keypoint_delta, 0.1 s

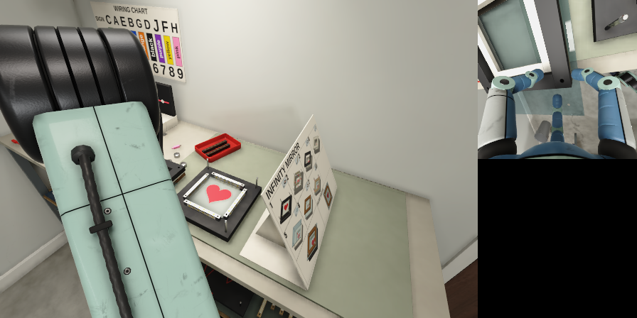R -312 525 474, -4 96 27, 30 27 -92, 52, tips 0 -33 146, 29 17 147, -29 17 146. Base. Camera 1445, 2 61 79, 100 -3 0

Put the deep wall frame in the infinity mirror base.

R500504500501500496498498504t500500500i501500500m500500500 B500500500
